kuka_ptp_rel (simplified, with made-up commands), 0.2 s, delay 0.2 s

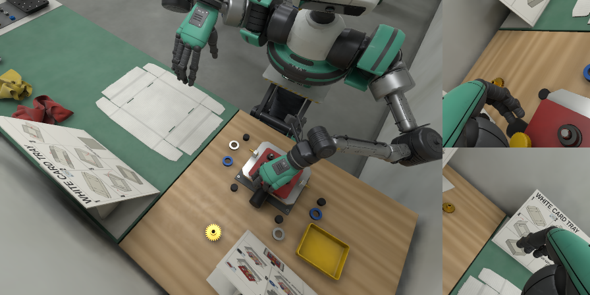R joints 120 52 -66 109 85 -104 54, 462 -178 360, 0 0 -100, 100 0 0, 96, tips 15 -12 123, 21 106 124, 4 106 125, -13 107 122, -28 104 102. L joints 78 48 -63 109 67 -71 22, 534 98 104, -1 0 -100, -82 58 1, 41, tips 14 -16 125, 24 -72 126, 6 -72 126, -10 -40 64, -22 -39 57. Torso joints 219. Base. Camera 833 102 766, -42 -24 -87, -54 84 3

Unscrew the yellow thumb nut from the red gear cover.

R: PTP_REL {A1 0.04, A2 -0.18, A3 -0.04, A4 -0.07, A5 -0.04, A6 -0.05, A7 0.08}
L: PTP_REL {A1 0.24, A2 -1.04, A3 0.00, A4 -2.11, A5 0.16, A6 0.26, A7 -1.15}
L: GRIP(31.5)
L: SET_thumb({thumb_x 0.4, thumb_y -4.3, thumb_z -0.9})
SET_base({forward -0.1, left -0.1, turn_left -0.05})
